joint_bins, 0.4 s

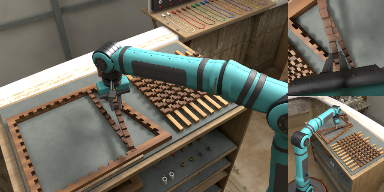R joints -42 8 89 0 83 41, 564 453 93, -1 -1 -100, -1 100 -1, 17. Camera -143 564 788, 70 -22 -67, -32 -95 -2

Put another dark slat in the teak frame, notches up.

118 142 118 127 125 104 1
